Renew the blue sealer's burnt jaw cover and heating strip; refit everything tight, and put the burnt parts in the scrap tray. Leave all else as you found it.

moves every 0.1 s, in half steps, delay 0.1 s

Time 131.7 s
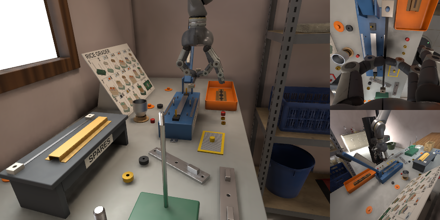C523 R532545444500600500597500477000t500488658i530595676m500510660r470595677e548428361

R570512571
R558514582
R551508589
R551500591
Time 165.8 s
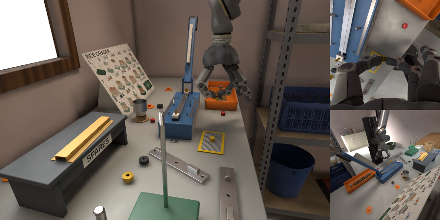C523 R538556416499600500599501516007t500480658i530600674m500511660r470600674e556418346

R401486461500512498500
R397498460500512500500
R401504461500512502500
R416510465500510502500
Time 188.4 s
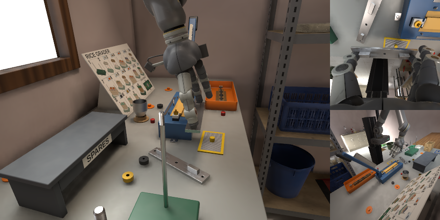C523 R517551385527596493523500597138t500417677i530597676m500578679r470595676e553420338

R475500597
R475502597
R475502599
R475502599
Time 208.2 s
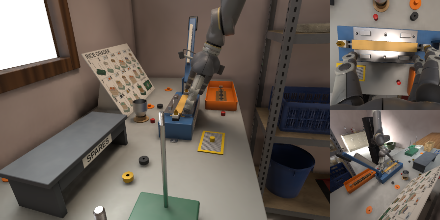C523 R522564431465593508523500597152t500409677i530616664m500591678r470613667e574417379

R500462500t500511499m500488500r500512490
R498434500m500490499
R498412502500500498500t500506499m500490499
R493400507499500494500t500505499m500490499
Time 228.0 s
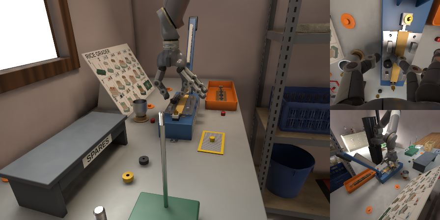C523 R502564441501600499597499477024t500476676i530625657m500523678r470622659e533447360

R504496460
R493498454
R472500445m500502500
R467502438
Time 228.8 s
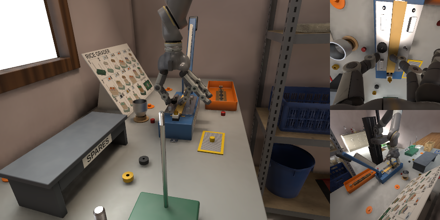C523 R508563428499600500597501478025t500474676i530625657m500523677r470622659e536440351

R499500546
R512500552
R530500553
R531504547
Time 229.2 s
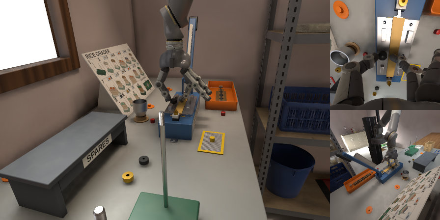C523 R509563437499600500598500478031t500469677i530625657m500523678r470622659e535442357

R485504534t500507499
R433500516
R447502488t500501500
R491500468
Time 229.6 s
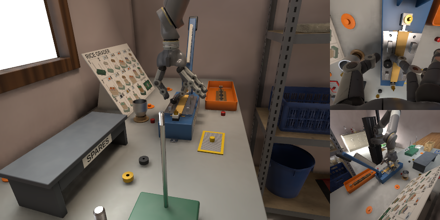C523 R502564441501600499597499477025t500475676i530625657m500523678r470622659e533447360

R508496473
R501500478
Rm500501500
hold
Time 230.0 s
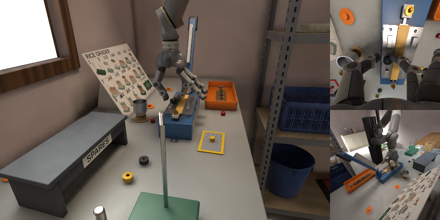C523 R503563439500600500597500478026t500475676i530625657m500525679r470622659e534445358

R496500487m500499499
R491500476
R487500466m500498499
R474500456m500496499
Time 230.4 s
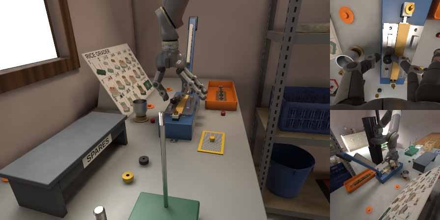C523 R503563436500600500597500478031t500475676i530625657m500529679r470622659e534444356

R471500453m500493499
R514502464m500488498
R564502479m500491498
R549498507m500499500
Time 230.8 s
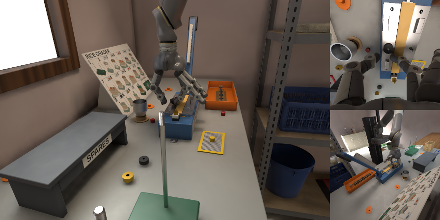C523 R506564428500600500597500478022t500475676i530625657m500520677r470622659e535440350

R511498532m500503501
R497500534
R504500525
hold
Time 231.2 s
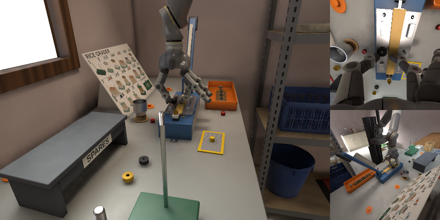C523 R506563431500600499598500479026t500473676i530625657m500523678r470622659e535441353

hold
R506498517502504498500t500498499m500505500
R508490515t500490499m500512500
R506478513t500489499
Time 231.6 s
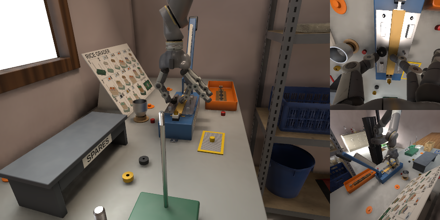C523 R507562432500600500597500478035t500469676i530625657m500527678r470622659e535441353

R501466504t500491499
R491460482500496500500t500496500
R484462459500490500500t500500501
R474470433500484500500t500502500
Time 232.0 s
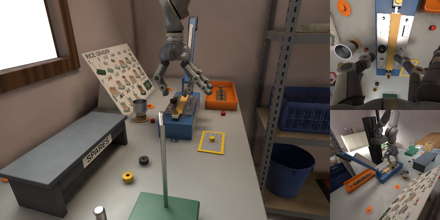C523 R506554429500600500598500481050t500461676i530625657m500534678r470622659e538436349

R466480416500478500500t500502500
R463488408500472498500
R466494406500470498500
R466498406500470500500
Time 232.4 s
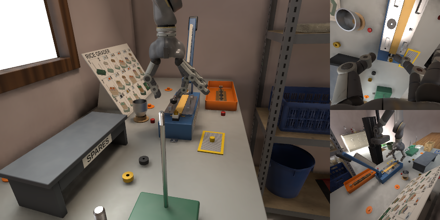C523 R498551409500600501600500501049t500463676i530625657m500535678r470622659e542430337

R464500406498470500500
R464504406498470500500
R463510408500472500500
R465520408500472500500
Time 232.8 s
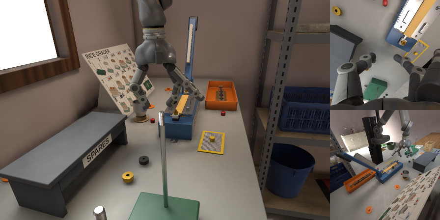C523 R490552387500600500597500523049t500463676i530625657m500535678r470622659e545428326

R467530410500470500500
R470548419498470500500
R474562431498472500500
R481574453500476500500
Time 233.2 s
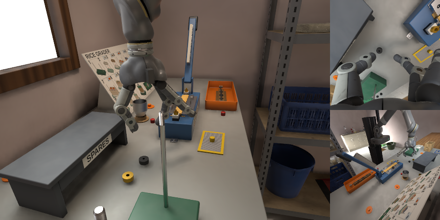C523 R484563369501600500589499545049t500463676i530625657m500535678r470622659e543432320

R488574472500482502500
R496558489500490502500
R500536498
R502516500
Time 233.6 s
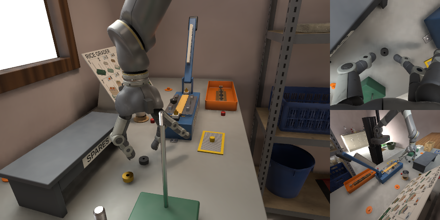C523 R482575365500600500585499553049t500463676i530625657m500535678r470622659e538439320

hold
R500500502
hold
hold
hold
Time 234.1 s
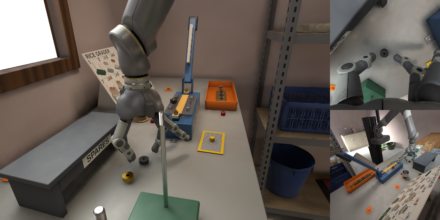C523 R482576366500600500585500553049t500463676i530625657m500535678r470622659e538439320

R498514500t500508500m500492500r500502498
R498528500t500512500m500488500
R498528502t500512500m500488500
R500520500t500501500m500498500
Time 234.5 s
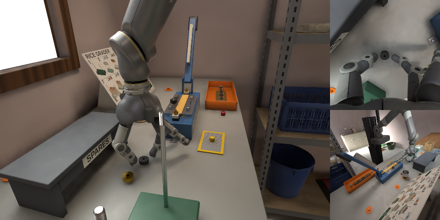C523 R482581366500600500585500553029t500472676i530625657m500525678r470621660e535442321

Rt500504499i500496503m500493498r500501499
Rt500501500i500500501m500499500r500503497
Rt500504500i500499501m500494499r500503498
Rt500506499i500495504m500492498r500499500
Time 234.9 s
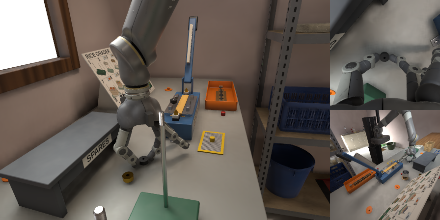C523 R482582366500600500585500553024t500474676i530623658m500522678r470621660e535442321

Rt500507498i500492506m500489497r500495504
Ri500492506r500492506
Rt500508498i500492506m500490497r500492506
Ri500492505r500492506
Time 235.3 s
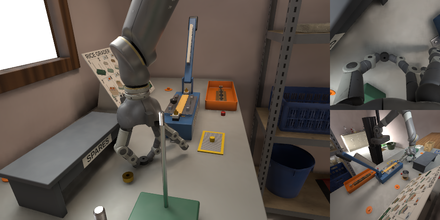C523 R482582366500600500585500553021t500475675i530614665m500520677r470614665e535442321

R500498500i500492505r500492505
R500484500i500492505m500489496r500492505
R502466502500502500500i500492505r500492505
R505446507500508500500i500492504r500492505
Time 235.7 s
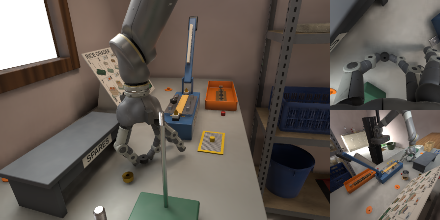C523 R482579366500600500585500552021t500476676i530606670m500520678r470606671e536442321

R508434511498512500500i500492504
R511432522500516500500i500493504r500497501
R518438531500520500500
R525448538500520500500i500497502r500499500
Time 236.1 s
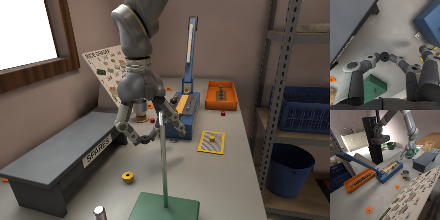C523 R484565369499600500590500543021t500476676i530597675m500520678r470599675e541434320

R527454547500520498500r500497501
R530462553500520498500r500496502
R534472558498520500500
R537480560500518500500
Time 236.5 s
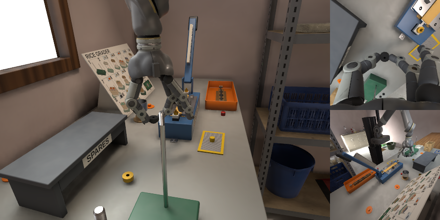C523 R491555382499600500596501526021t500476676i530595676m500520678r470596676e546427324

R537486562500518498500
R537490560500520498500
R537494562500520500500
R537496562500520500500
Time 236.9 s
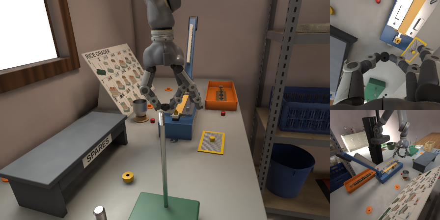C523 R500553396500600500599500512021t500476676i530595676m500520678r470595676e547426330

R537498564500520500500
R537502562500520500500
R539502563500520500500
R539502563502520498500
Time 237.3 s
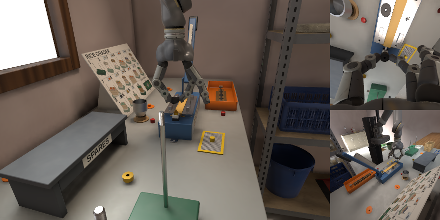C523 R508553410500600499600500496021t500476676i530595676m500520678r470595676e545427338

R537502562502520498500
R537502562500518500500
R537504562500518500500
R536508558500514500500
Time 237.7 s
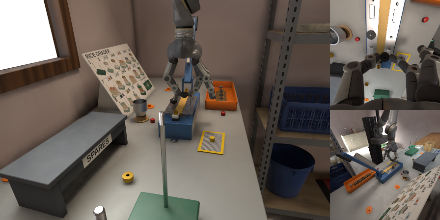C523 R517553424500600500598500481021t500476676i530595677m500520678r470595676e543430346

R529514549502508500500
R518518531502504500500
R508522511
R502516500
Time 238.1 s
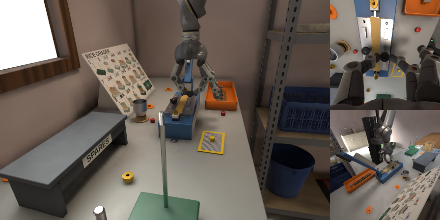C523 R521557431500600500597500477021t500476676i530595677m500520678r470595676e541433352

hold
hold
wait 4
R500502500
R500506500
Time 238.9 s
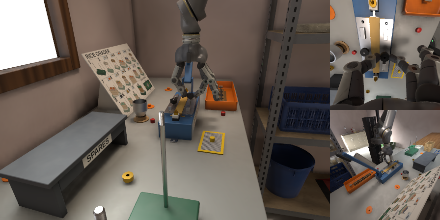C523 R521558431500600500597500477021t500476676i530595677m500520678r470595676e541433352

R500514500
R500520500
R500520500
R500516500
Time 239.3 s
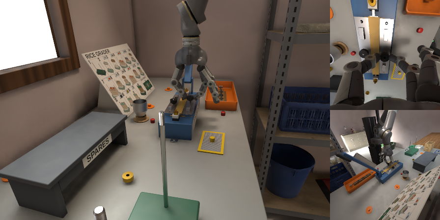C523 R521562431500600500597500477021t500476676i530595677m500520678r470595676e540435353

R500508500
R500502500
hold
hold
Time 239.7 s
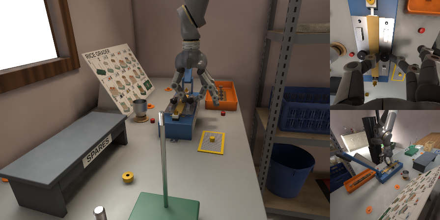C523 R521563431500600500597500477021t500476676i530595677m500520678r470595676e539436353

hold
R498500502t500503499m500494498
R496500501t500500499m500499500
R491500503t500498500m500501500
R486502502
R484502496t500499500
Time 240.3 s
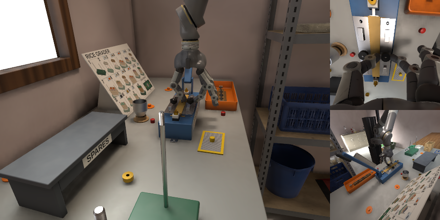C523 R520563431500600500597500477028t500475675i530595677m500526679r470595676e539436353

R483502489
R475502476498500502500m500493498
R473502466m500490498
R513502466m500488497
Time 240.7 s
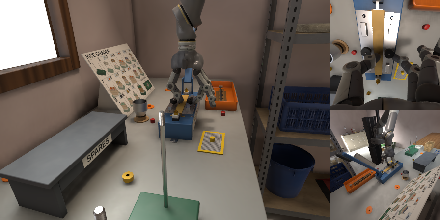C523 R516563427500600500597500477029t500475675i530595677m500527679r470595676e538436350

R560500477m500490498
R549498507i500511494m500499500r500511494
R511500534i500517491m500504501r500517491
R497502546t500501500i500517490r500517490
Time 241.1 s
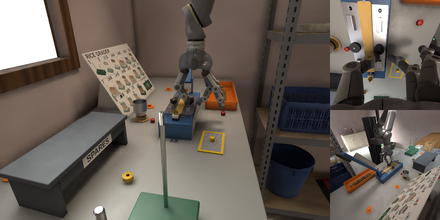C523 R523563425499600499597501478022t500473676i530600674m500519677r470600674e541432350

R511502546t500502500i500512492r500512492
R528500541t500504500
R529502539t500507499r500503498
R485502532t500509498
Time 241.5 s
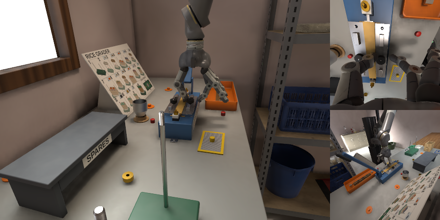C523 R526563435500600499597500477028t500471677i530615664m500522678r470616664e541435358

R438500521
R449502490t500501499i500504497r500504497
R489500464t500499500i500507495r500506495
R506498458t500498501i500507495r500506495
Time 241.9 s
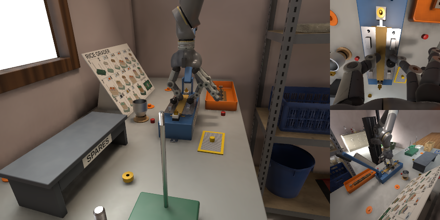C523 R519563436500600500597500477026t500476675i530619662m500525678r470620661e538438356

R492500456r500503497
R474502458r500504497
R472502459i500501499m500492498
R517500466m500490498
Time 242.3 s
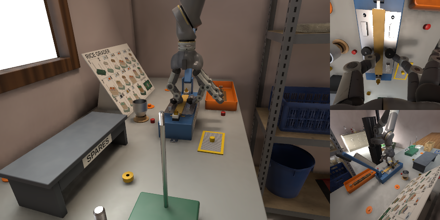C523 R515563426500600500597500477029t500475676i530622659m500527679r470622659e538436350

R564500479r500501499
R551500508i500502498m500499500
R511500536m500501500
R497502544i500503497
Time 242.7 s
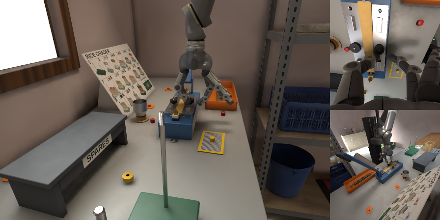C523 R522563426499600499598501478026t500473677i530621660m500522678r470623658e541433351

R511500546t500502499
R530500543
R530502541t500506498
R485502532t500508498
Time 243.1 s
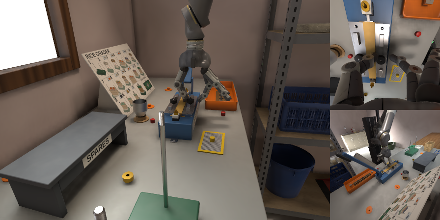C523 R526563436500600499597500477028t500471676i530621660m500523678r470623658e540435358

R436500519t500506498
R451500491t500501500i500504496r500501499
R491500466m500501500
R506498458t500499501
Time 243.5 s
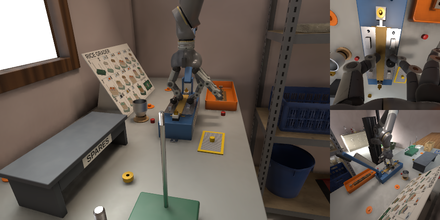C523 R518563437500600500597500477024t500476675i530621660m500523678r470624658e538439358

R490500456i500503497m500499500
R474502458m500495499
R474500460m500491499
R517500466i500503497m500489498
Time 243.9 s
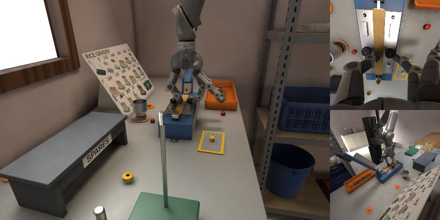C523 R515563426500600500597500477029t500475676i530620661m500527679r470624657e538436350

R564500479
R551500508i500503497m500499500
R511500536i500503497m500502500
R497502546
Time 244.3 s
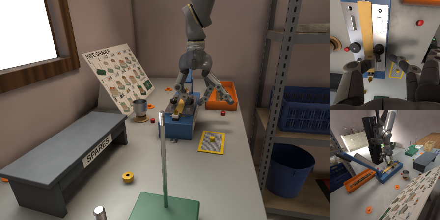C523 R522563426499600499598501478025t500473676i530619662m500522678r470624657e541433351

R513500548i500503497
R530500543t500503499i500503497
R530502541t500506498i500503497
R483502532t500508497
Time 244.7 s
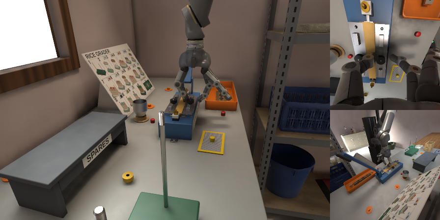C523 R526563436500600499597500477029t500471677i530616664m500523678r470624657e540435358

R436500519t500506498i500505496
R451500491t500501500
R491500466
R506498458i500505496
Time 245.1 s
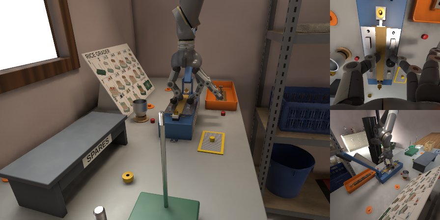C523 R519563436500600500597500477026t500475675i530620661m500525678r470624657e538438356

R490500456i500505496
R474500460m500495499
R473500462m500492498
R517500468i500502498m500489498
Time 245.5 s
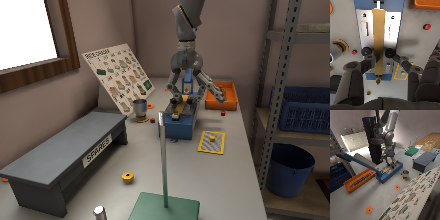C523 R515563427500600500597500477030t500475676i530623659m500528679r470624657e538436350

R564500479m500491498
R550500505m500499500
R509500532i500503497
R495502532m500503501
